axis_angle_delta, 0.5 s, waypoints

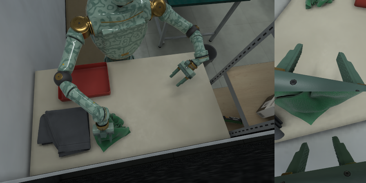R 699 -331 121, 53 -15 -84, 27 96 -1, 49. L 525 198 203, 17 -75 -64, -96 0 -27, 71. Base. Camera 836 -250 1136, -32 19 -93, 38 92 6

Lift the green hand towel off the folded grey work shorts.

right position: 1.1 -1.7 -5.3; rotation: 0.32 0.72 -0.61 7.1; gripper: 6.2
left position: 0.0 0.0 0.0
base: 0.0 0.0 0.0
